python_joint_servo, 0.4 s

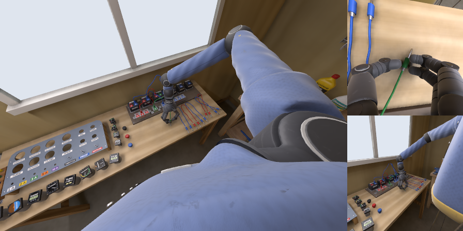R joints 85 37 -123 100 -59 12 57, 587 -212 17, -37 11 -92, -4 99 14, 16, tips 0 -20 159, 15 18 160, -15 19 160. Torso joints 913. Base. Head -24 57. Camera 122 -35 866, 50 -22 -84, -40 -92 0
arm.servo_j([1.479, 0.639, -2.150, 1.739, -1.038, 0.213, 0.994])
arm.gripper.move(0.016)
arm.move_thumb(0.000, -0.020, 0.159)
arm.move_index(0.015, 0.018, 0.160)
arm.move_middle(-0.015, 0.019, 0.160)
torso.move(0.913)
base.move(0.000, 0.000, 0.000)
head.move(-0.411, 0.988)

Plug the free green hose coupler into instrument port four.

arm.servo_j([1.465, 0.635, -2.150, 1.726, -1.031, 0.208, 0.988])
arm.move_index(0.015, 0.019, 0.160)
head.move(-0.409, 0.987)
